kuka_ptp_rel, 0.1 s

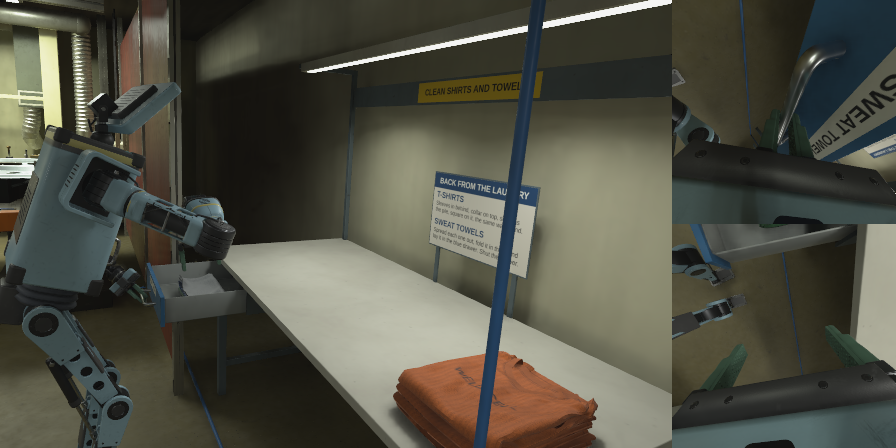R joints 82 44 -75 133 -113 99 0, 349 -159 923, 10 0 -100, 99 -10 9, 110. L joints -18 47 -25 114 -152 9 -77, 240 223 688, 58 -52 -63, 69 -10 72, 14. Torso joints 463. Base. Camera -194 -1674 1404, 58 79 -20, 81 -58 6

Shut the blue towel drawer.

R: PTP_REL {A1 0.00, A2 -0.01, A3 0.00, A4 -0.08, A5 0.01, A6 -0.03, A7 -0.07}
L: PTP_REL {A1 0.58, A2 0.02, A3 -0.21, A4 -0.10, A5 0.21, A6 0.29, A7 0.05}
L: GRIP(0.0)
